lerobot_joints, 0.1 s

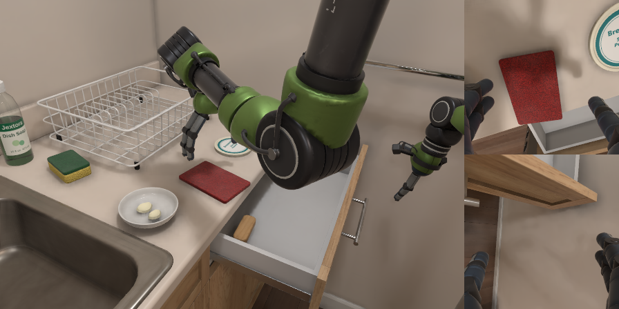R joints 12 -22 102 9 -80 13, 389 -273 121, 60 -17 -78, 66 -43 61, 126, tips 0 -75 146, 12 74 147, -12 74 147. L joints 16 1 102 41 -99 101, 468 260 234, -3 -1 -100, 31 -95 0, 116, tips 0 67 146, 12 -66 147, -12 -66 147. Torso joints 814. Camera -201 451 623, 81 -29 -51, -31 -95 5
{"right_j1.pos": 11.5, "right_j2.pos": -22.1, "right_j3.pos": 102.3, "right_j4.pos": 8.9, "right_j5.pos": -79.9, "right_j6.pos": 13.4, "right_grip.pos": 100, "right_thumb_x.pos": 0.0, "right_thumb_y.pos": -74.9, "right_thumb_z.pos": 145.6, "right_index_x.pos": 11.5, "right_index_y.pos": 73.7, "right_index_z.pos": 146.7, "right_middle_x.pos": -11.5, "right_middle_y.pos": 73.7, "right_middle_z.pos": 146.7, "left_j1.pos": 16.2, "left_j2.pos": 0.9, "left_j3.pos": 101.7, "left_j4.pos": 40.5, "left_j5.pos": -99.5, "left_j6.pos": 100.5, "left_grip.pos": 92, "left_thumb_x.pos": 0.0, "left_thumb_y.pos": 67.1, "left_thumb_z.pos": 145.6, "left_index_x.pos": 11.5, "left_index_y.pos": -66.1, "left_index_z.pos": 146.6, "left_middle_x.pos": -11.5, "left_middle_y.pos": -66.1, "left_middle_z.pos": 146.6, "t1.pos": 814.4}

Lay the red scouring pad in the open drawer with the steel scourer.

{"right_j1.pos": 11.5, "right_j2.pos": -22.1, "right_j3.pos": 102.3, "right_j4.pos": 8.9, "right_j5.pos": -80.0, "right_j6.pos": 13.5, "right_grip.pos": 100, "right_thumb_x.pos": 0.0, "right_thumb_y.pos": -74.8, "right_thumb_z.pos": 145.6, "right_index_x.pos": 11.5, "right_index_y.pos": 73.6, "right_index_z.pos": 146.8, "right_middle_x.pos": -11.5, "right_middle_y.pos": 73.6, "right_middle_z.pos": 146.8, "left_j1.pos": 19.9, "left_j2.pos": -6.3, "left_j3.pos": 108.4, "left_j4.pos": 39.0, "left_j5.pos": -92.8, "left_j6.pos": 106.2, "left_grip.pos": 92, "left_thumb_x.pos": 0.0, "left_thumb_y.pos": 66.3, "left_thumb_z.pos": 146.3, "left_index_x.pos": 11.5, "left_index_y.pos": -66.4, "left_index_z.pos": 146.8, "left_middle_x.pos": -11.5, "left_middle_y.pos": -66.4, "left_middle_z.pos": 146.8, "t1.pos": 814.4}
